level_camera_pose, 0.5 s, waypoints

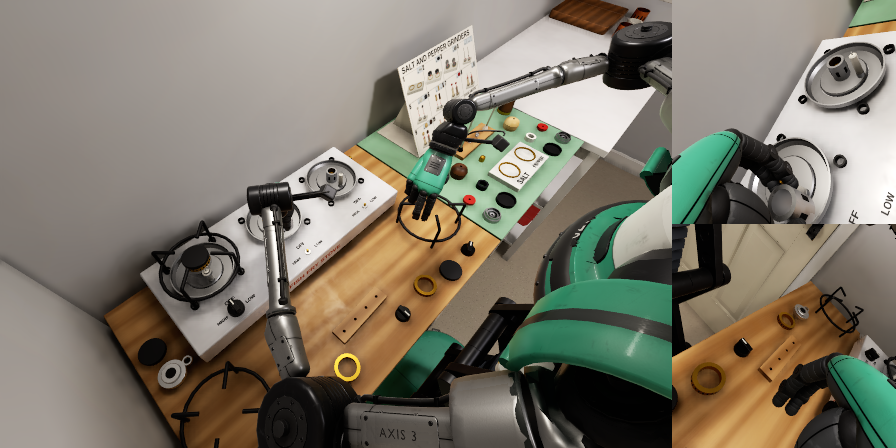R 224 605 491, 1 100 0, -50 1 -86, 40, tips 15 19 125, 24 74 126, 7 75 126, -10 41 66, -21 39 59. L -104 618 461, 1 100 -1, 19 -1 -98, 23, tips 16 -27 124, 24 -65 125, 6 -66 125, -10 -42 56, -22 -42 51. Base. Camera 790, 2 81 59, 100 -2 0
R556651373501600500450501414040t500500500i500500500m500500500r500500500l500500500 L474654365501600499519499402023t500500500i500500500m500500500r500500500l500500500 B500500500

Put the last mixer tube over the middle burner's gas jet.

R556651373501600500449500414040l500500499 L462661381500600499509499400009t502480494i499508497m500511496
